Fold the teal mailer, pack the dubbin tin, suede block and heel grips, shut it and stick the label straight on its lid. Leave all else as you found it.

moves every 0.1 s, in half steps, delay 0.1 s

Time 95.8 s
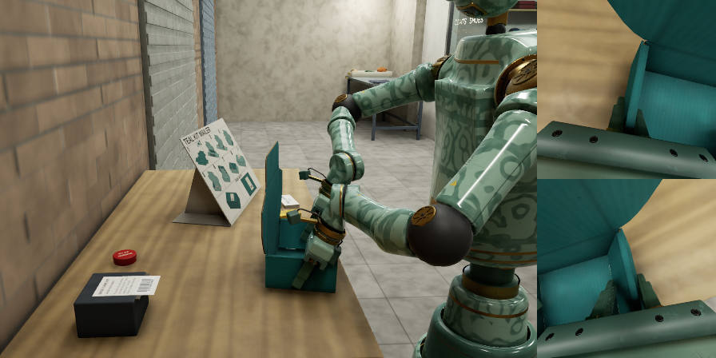C516 R523623537452588505518504598036e559548600 L515628482454589505515502599009e564569412

R506514520521500495500
R505512518508502497490
R505512518499502499490
R503510517494502500490e506496517
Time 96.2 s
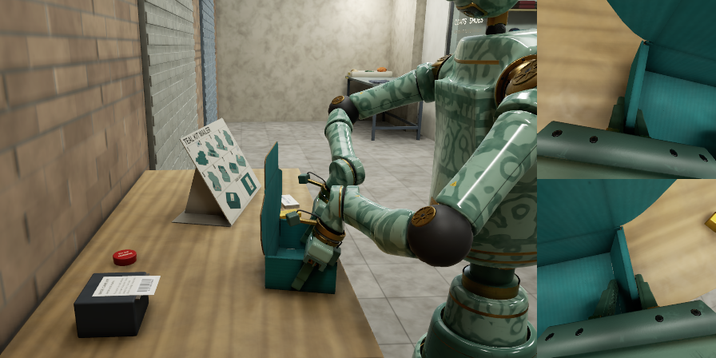C516 R524624539454587516516490598030e557548596 L515629482455589506515501599009e564569412

R503508514492502500490
R503504511490502499490
R502504510496502499490
R503504508501502499491
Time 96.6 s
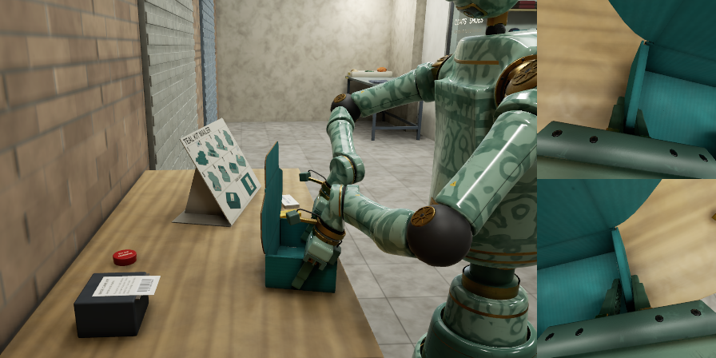C516 R524624540453588507516501599018e560547601 L515628482454589506515501599009e564569412

R502504507504502499492
hold
hold
hold
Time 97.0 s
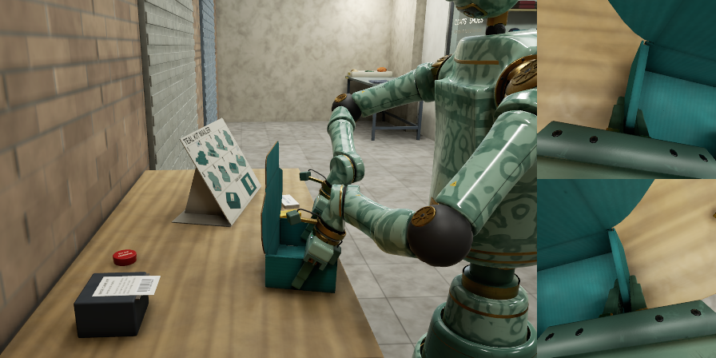C516 R524624540452588506517503599012e560547602 L515628482454589506515501599009e564569412

R501504504506502497496
hold
R503500506503502497500
R503498506
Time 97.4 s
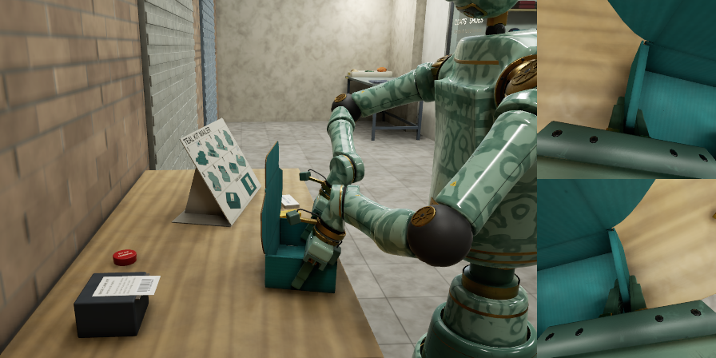C516 R524624540452588506517502599011e560547602 L515628482454589506515501599009e564569412

R501500504503502497495
R501500501503502497495
R501500501501502499495
hold
hold
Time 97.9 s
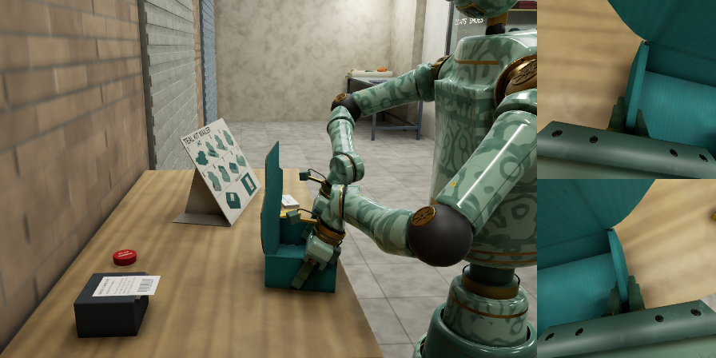C516 R524624540452588507517501599009e560547602 L515628482454588506515501599009e564569412

hold
R500500503501502499506
R500512503
R501526501
R503538503
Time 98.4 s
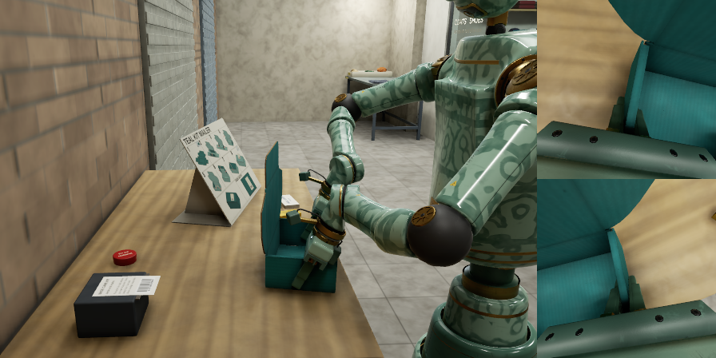C516 R524625540453588507516501599010e560547602 L515628482455589506515501599009e564569412

R504542504
hold
hold
R501520504
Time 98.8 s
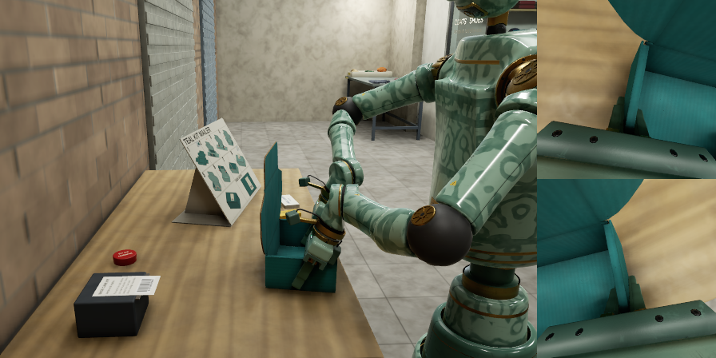C516 R524628540453588506516501599009e561549601 L515628482455589506515501599009e564569412

R501524504
R501526504
R501526504
R501526504
R501528504
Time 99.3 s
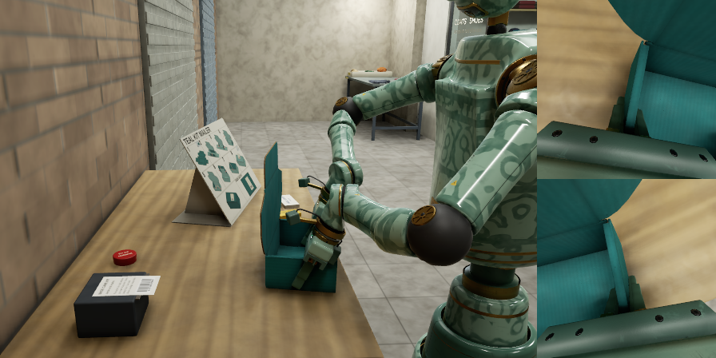C516 R524629540454588506516501599009e561549601 L515628482455589506515501599009e564569412

hold
hold
hold
R501512504 L497504500
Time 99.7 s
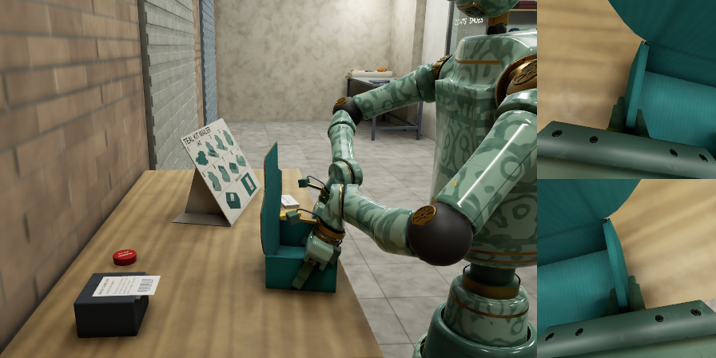C516 R524629540454589506516502599009e561549601 L515628482455589505515501599009e564569412

R494500506503502503500 L492508500
R466498506503498503500 L475506500500494506500
R434498508501492501500 L452504501499490504500
R420500509501492501500e487482488 L442504500499488504500e478492529
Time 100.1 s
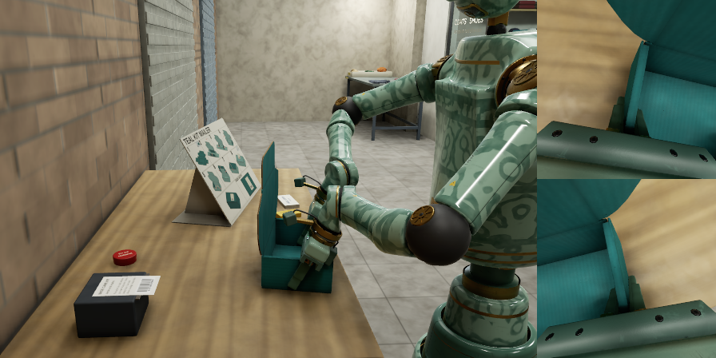C516 R520628541454588506514501599009e560549601 L512629482454589505513501599009e564570413

R422500508500492503517e487484485 L443504501499490501517
R452500507 L465506499499494501500
hold
hold
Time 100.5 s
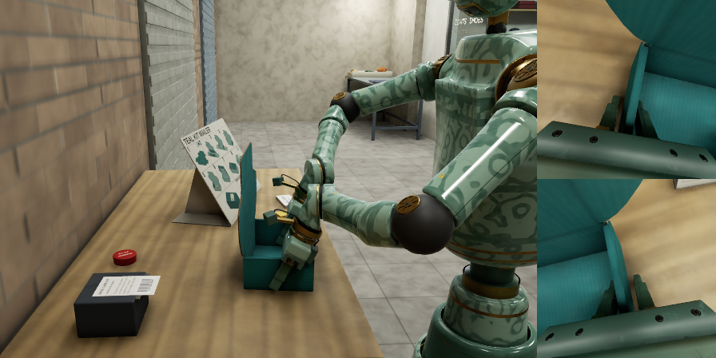C516 R507628542453588503508501600026e558546599 L503629483454589502507501600026e560567418

R499496499 L499498499
R499456499 L499460499500500497500
R499414501501498499500 L500416497500500492500
R503400511503488489500 L504398490498498482500
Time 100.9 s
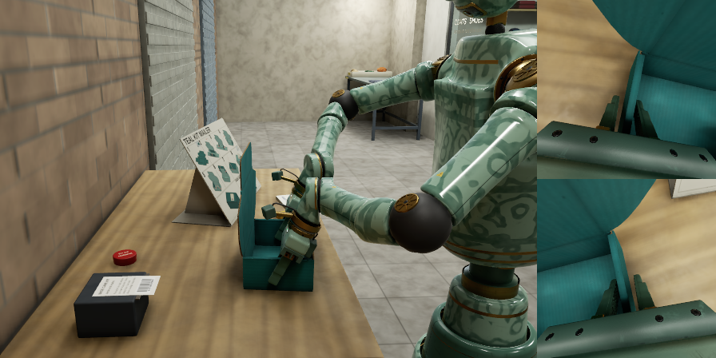C516 R507621542453588503509501600026e558544600 L502623483455589502507501600026e559566417

R505408527504480479507e502424535 L505404477498498473500
R507440556504476476500e518438548 L505434446498500468500
R511474586505474474512 L505466414497500466500
R516494599505474474500 L508484399498500468500
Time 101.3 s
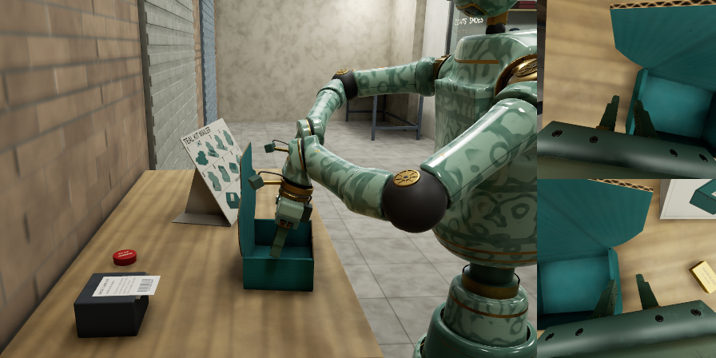C516 R508606552465594500493498600045e560530609 L503606474474596501507501600026e554556413

R519504601505474474512 L508490394498498468500
R517516600505476474500 L508496394498498473500
R517526597505476474508 L508496402500500480500
R517532594504474476500 L506496436500500489500
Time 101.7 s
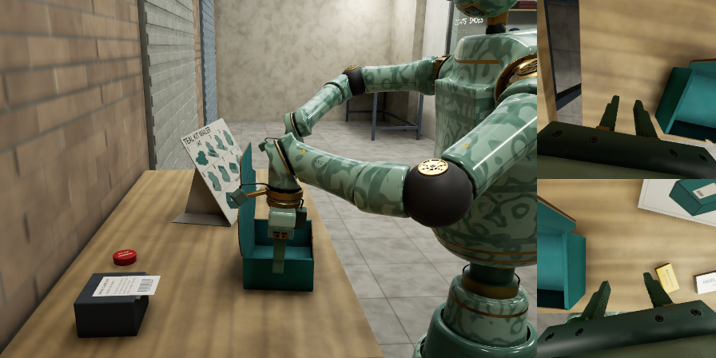C516 R512609576486599499471497596066e570528621 L505604449496600500507500600026e559549399

R519532596504476476500 L502498477
R519534599504482482500 L501500499499500499500
R516532590503488489500
R511520558
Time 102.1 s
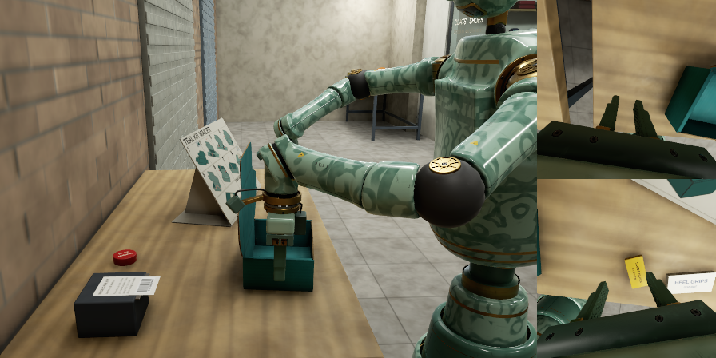C516 R515615595499600499458500591066e574530624 L505604446498600500507501600026e560548397

hold
hold
hold
hold
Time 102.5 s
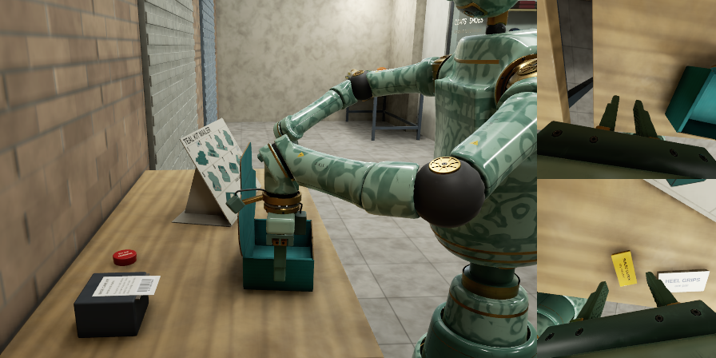C516 R516617599501600500457500590066e576531626 L505604446498600499506501600026e560548397

hold
L501498499
hold
L501498499
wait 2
R500526500
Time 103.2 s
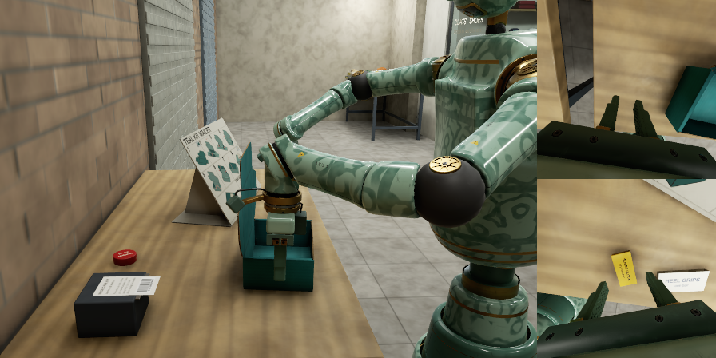C516 R516617599500600500457500590066e576531626 L505603446498600499506501600026e560548397

R499550499499500501500
R497554497
R499544496e488518486
R501530499
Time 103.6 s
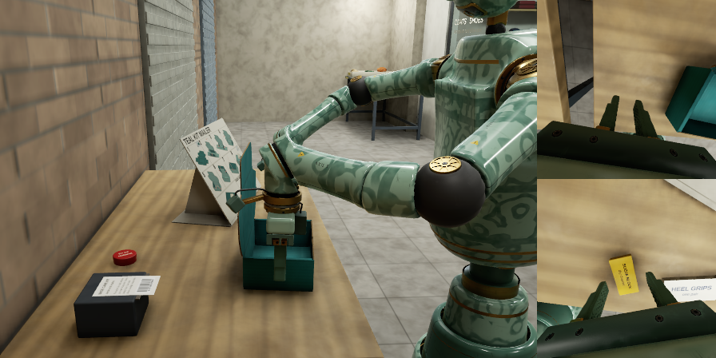C516 R516625599500600499457501590066e575536624 L505604446498600499506501600026e560548397

R500516500
R501506501
hold
hold
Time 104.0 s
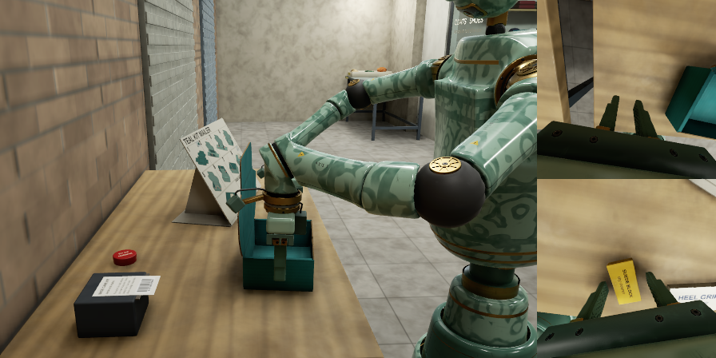C516 R516630599500600499457501590066e573538622 L505603446498600499506501600026e560548397

R500498500500500500467
hold
hold
hold
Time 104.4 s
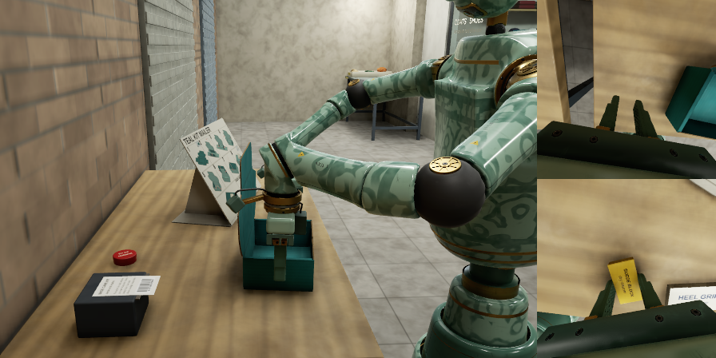C516 R516630599500600499457501590039e573538622 L505604446498600499506501600026e560548397

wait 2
R500454494
R497412486500502500500
R492408465500506500500
R489424439500512500500 L501500499
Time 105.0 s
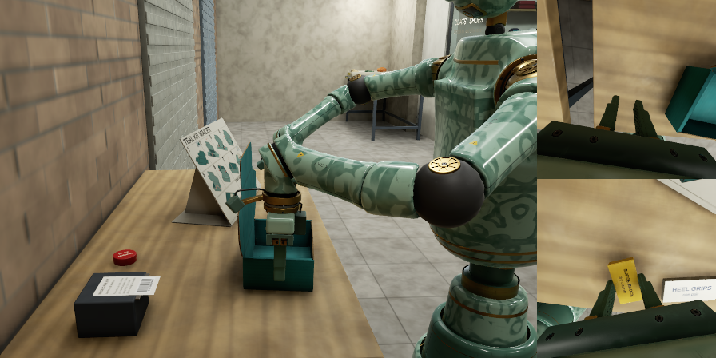C516 R515621598499600499458500591039e575533624 L505604446498600499506501600026e560548397

R484438421501516499500
R484448413501518499500e461468465
R491464408500520500500e458474460
R497476402500520500500
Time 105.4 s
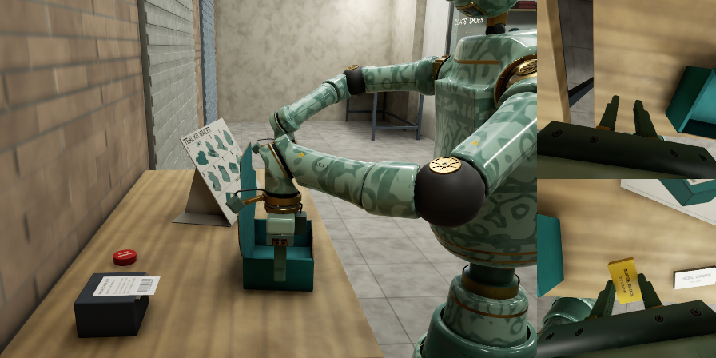C516 R512606582500600500468500595039e568526620 L505604446498600499506501600026e560548397

R502488400499520499500
R504494398499520501500
R505496399499520501500
R507494398500520500500
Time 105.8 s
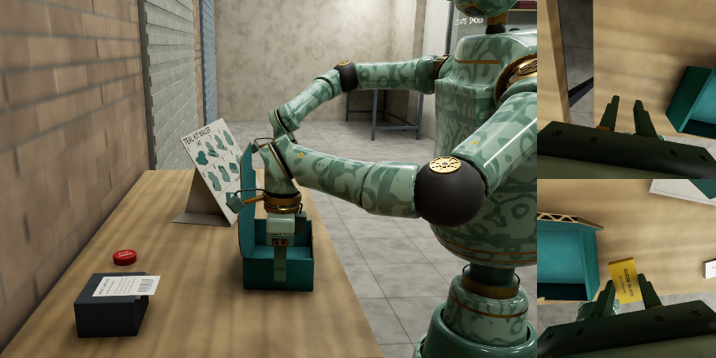C516 R512603560500600500483500599039e559523609 L505604446498600499506501600026e560548397

R505496397500520500500
R504496398499518501500
R505496399499518501500
R505494399499518501500
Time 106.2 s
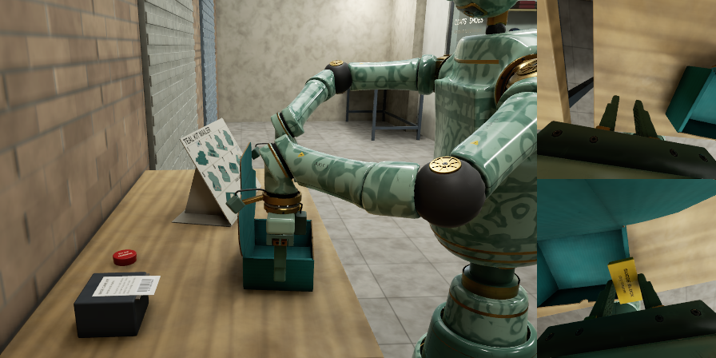C516 R513603537500600500499500600039e551523594 L505604446498600499506501600026e560548397

R505494397500512500500
R504496404500506500500
R503498439
hold
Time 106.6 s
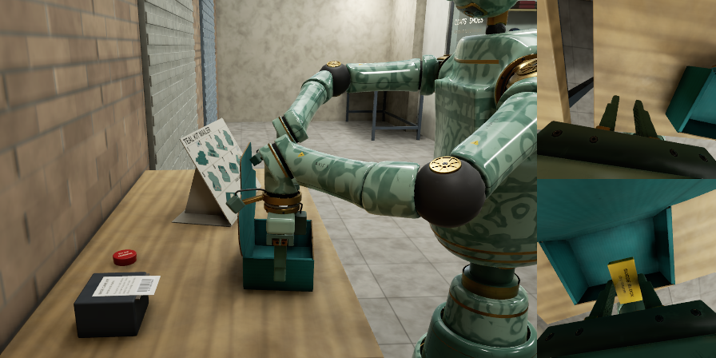C516 R513602515500600500508500600039e546523575 L505604446498600499506501600026e560548397

R501498501
hold
R500504500
R499536501e500518494
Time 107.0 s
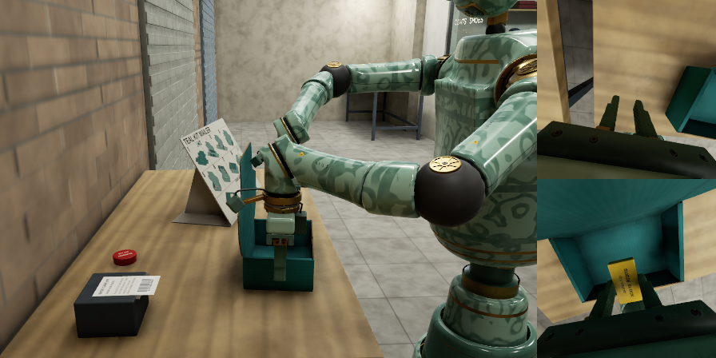C516 R514602512500600500509500600039e546523573 L505604446498600499506501600026e560548397

R499570501500498500500e501540484
R496584501
R496582501
R497574500
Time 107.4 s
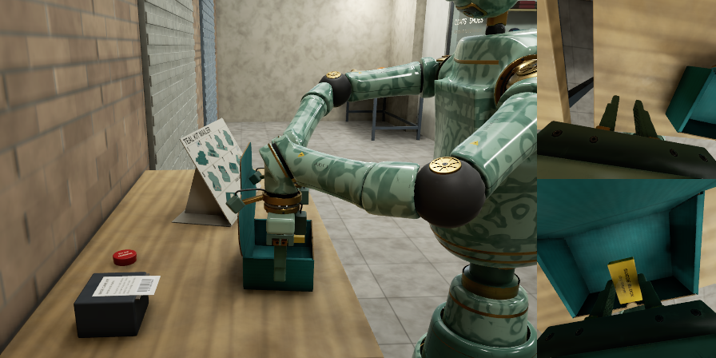C516 R513615513501600500508500600039e546531570 L505604446498600499506501600026e560548397

R497564500
R497542500
R500518500500498503510
R501506501499500501506
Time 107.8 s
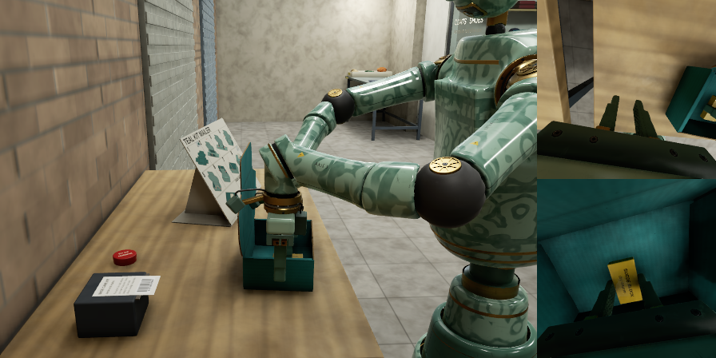C516 R512629512500600500508500600039e548541566 L505604446498600499506501600026e560548397

R501494501 L500496494
R499458501500500500500 L490480468
R500420500 L482462438500504503512
R501406501500506500500 L480456425502508510500
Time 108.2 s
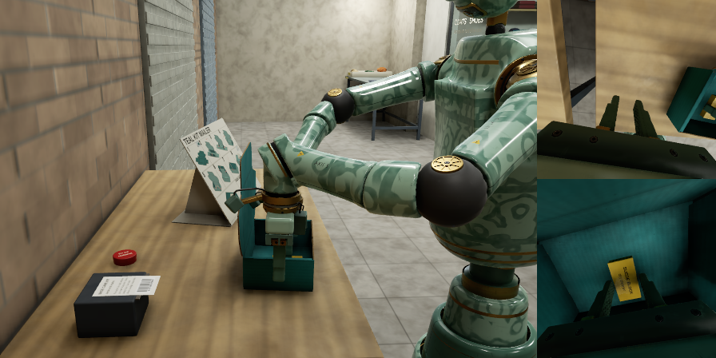C516 R512626513500600499508501600045e548539568 L504602443498600499506501600026e560547396

R503408511500514500500 L482456424502512513537
R509426537501522499500e498436542 L480458425502516513500
R514444563501526499511 L479458427502516516517
R517466580501526499500 L477456425502514516500
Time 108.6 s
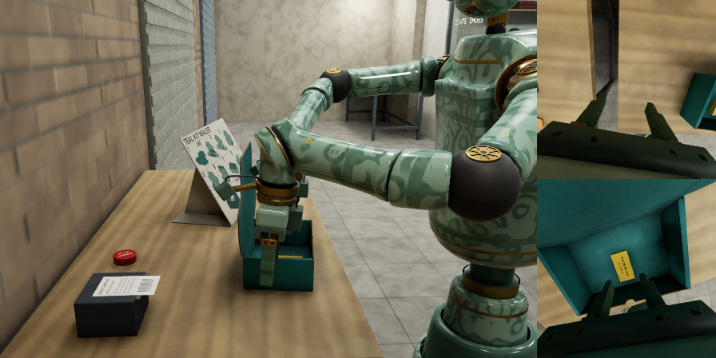C516 R513607516499600500517501599045e546525575 L500592426489599501516500599067e566542387

R521482587500526497509 L480458431503514514500
R523490592500526497500 L488474458502508510500
R522490593500526500510
R522492593500526500500 L500498500
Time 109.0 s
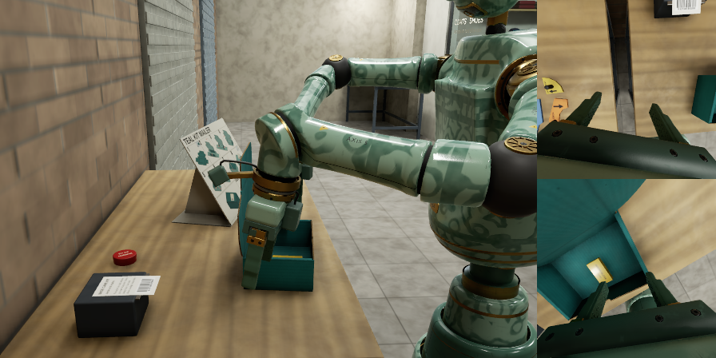C516 R517602534499600499536501593065e550519593 L496584413480598505525500597084e572538382

R522492593500526497500
R520490592500526497500
R520490583501524499500
R514496552501516499500
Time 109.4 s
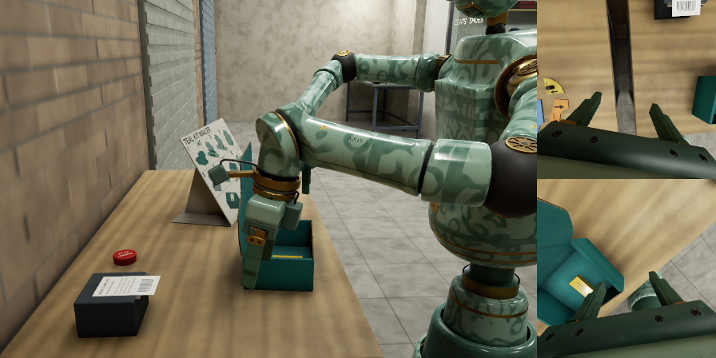C516 R521600554499600499554501584075e560516610 L495584413480598504525501597084e572538381

R505498518501506499503
hold
hold
hold
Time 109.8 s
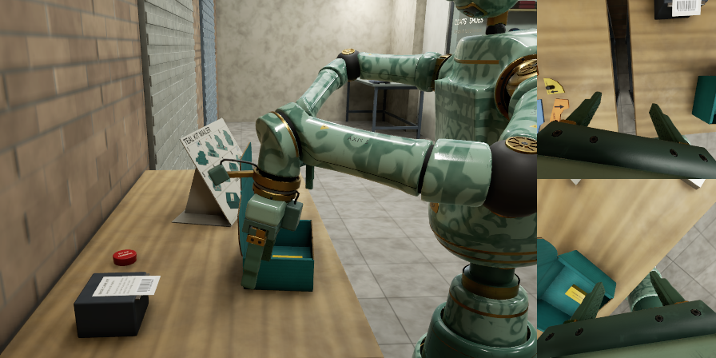C516 R523599561500600499559501580078e563515614 L495584413480598504524501597084e572538381

hold
hold
hold
B502500497
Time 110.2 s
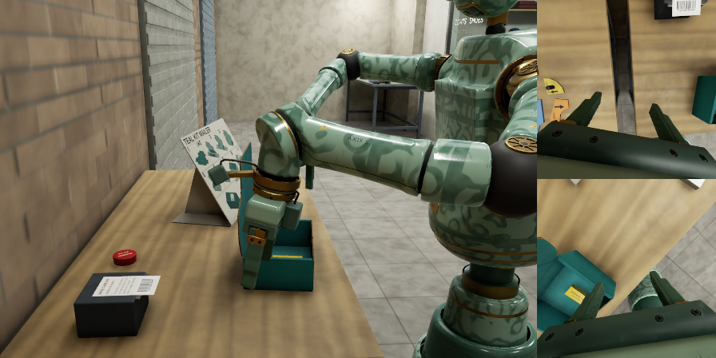C516 R523599561500600499559500580078e563515614 L495584413480598504525501597084e572538382

B505501490
B507501483
B510501477
B514502471
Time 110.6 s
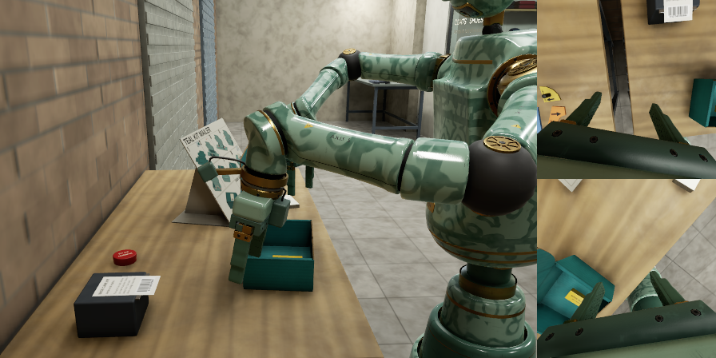C516 R523599565500600499562500578078e564515616 L490584418480598505528501596084e567538383

B517502465
B519502459
B521502454
B523502451
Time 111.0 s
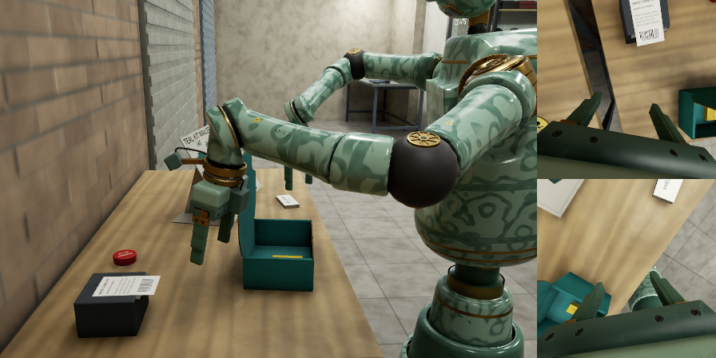C516 R523599577500600499571500571078e569515623 L473584435481598507539501592084e548538391

B524502448
B525502445
B526503445
B526503444
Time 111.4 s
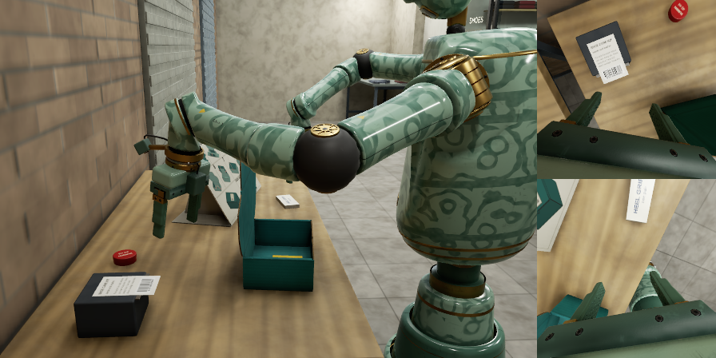C516 R526599597500600499583501556078e581515633 L451584466482598511555501583084e513538411

B526502445
B526502445
R501500501 B524502448
L501498499 B523502451
